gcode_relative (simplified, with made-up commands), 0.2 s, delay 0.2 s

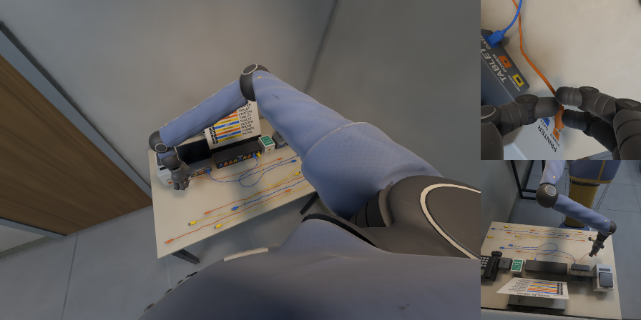R 685 81 121, 15 -3 -99, -82 56 -13, 0, tips 0 -14 159, 15 3 159, -15 12 161. Base. Camera 128 -32 937, 56 -23 -79, -38 -92 0

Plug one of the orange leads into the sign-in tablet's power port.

G91 G1 X0.9 Y-18.6 Z-1.9 A-0.6 B-1.1 C-8.1 S0.0
M100 (thumb) 0.0 1.1 -1.0
M100 (index) 0.0 -1.1 -1.0
